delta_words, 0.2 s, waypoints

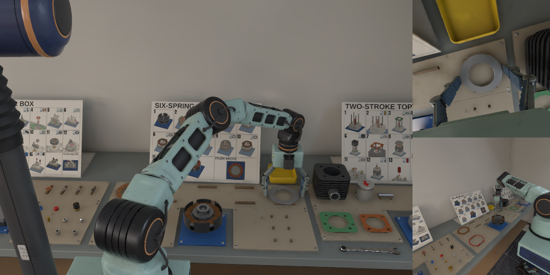R 260 808 1108, 0 100 0, 100 0 -5, 114. Base. Camera 824, -1 47 88, 100 2 0

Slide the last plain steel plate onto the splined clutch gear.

R right 0 close 10
